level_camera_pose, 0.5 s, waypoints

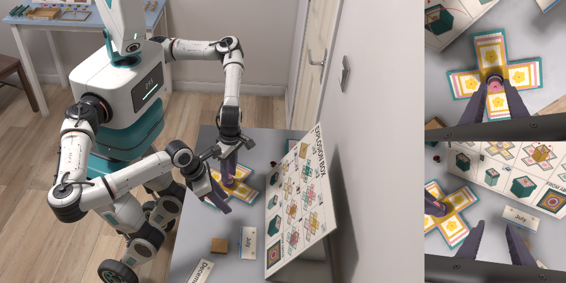R 30 941 810, 49 87 8, 17 0 -99, 46. L 48 994 980, -1 100 0, -58 0 -81, 36. Base. Camera 1046, -1 65 76, 100 1 0
R508735453549587508517500401046 L512749495499600500442500419036 B500500500

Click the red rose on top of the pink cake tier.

R508735452549587508495512401046 L516742496500600500442500418045
